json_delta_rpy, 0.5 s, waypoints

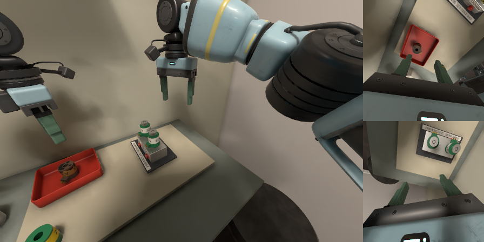R 625 -73 225, 0 0 -100, 60 80 0, 80. L 551 254 181, -1 0 -100, -71 -71 1, 58. Base. Camera 247 -17 363, 85 -16 -51, -19 -98 0

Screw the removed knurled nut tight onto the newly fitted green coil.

{"done": true}
